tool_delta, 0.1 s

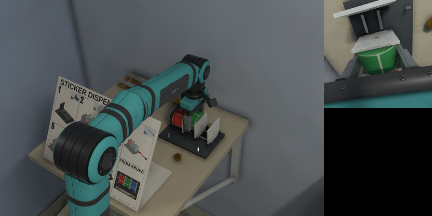R 60 1061 1148, 0 100 -1, -59 -1 -81, 69. Base. Camera 1946, -3 65 75, 100 5 0

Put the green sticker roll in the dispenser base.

R500500517500500500490 B500500500
